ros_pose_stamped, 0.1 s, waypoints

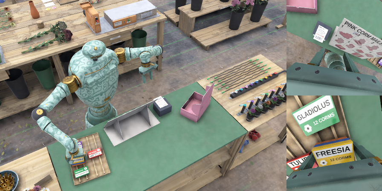R 425 -496 32, 0 0 -100, -53 -85 0, 110. L 424 215 342, 24 -9 -97, -3 -100 8, 60. Base. Camera 1375 -763 1632, -49 48 -73, 70 71 -1
right_pose: {position: {x: 0.4248, y: -0.4963, z: 0.0319}, orientation: {x: 0.962, y: -0.274, z: -0.002, w: 0.000}}
right_gripper: {position: 0.1096}
left_pose: {position: {x: 0.4243, y: 0.2152, z: 0.3422}, orientation: {x: 0.991, y: -0.010, z: 0.124, w: 0.044}}
left_gripper: {position: 0.0603}
base: {forward: 0.0000, left: 0.0000, turn_left: 0.000}

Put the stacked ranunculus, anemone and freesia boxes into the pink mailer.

right_pose: {position: {x: 0.4252, y: -0.4964, z: 0.0323}, orientation: {x: 0.962, y: -0.273, z: -0.006, w: 0.000}}
right_gripper: {position: 0.1016}
left_pose: {position: {x: 0.4248, y: 0.2156, z: 0.3429}, orientation: {x: 0.991, y: -0.010, z: 0.127, w: 0.042}}
base: {forward: -0.0002, left: -0.0005, turn_left: 0.000}
